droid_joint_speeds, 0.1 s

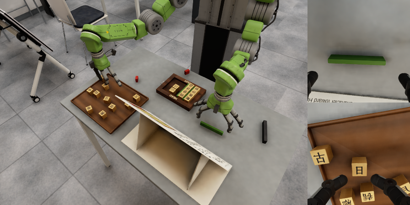R joints 23 -2 51 59 129 136 32, 493 -367 66, 0 0 -100, 28 96 0, 126, tips 18 -96 134, 18 104 128, -18 25 147, -18 -25 147. L joints 1 -4 29 92 111 158 18, 461 205 63, 0 0 -100, 4 100 0, 126, tips 18 99 131, 18 -103 128, -18 -67 147, -18 67 147. Torso joints 771. Base. Camera 986 284 782, -51 -38 -77, -53 85 -6

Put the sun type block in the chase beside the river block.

[-0.02, -0.01, -0.13, 0.06, 0.09, -0.13, 0.11, 0.00, 0.000, -0.009, 0.003, 0.000, 0.000, 0.000, 0.000, 0.000, 0.000, 0.000, 0.000, 0.000, 0.00, 0.00, 0.00, 0.00, 0.00, 0.00, 0.00, 0.00, 0.000, 0.000, 0.000, 0.000, 0.000, 0.000, 0.000, 0.000, 0.000, 0.000, 0.000, 0.000, 0.000, 0.000, 0.000, 0.00]
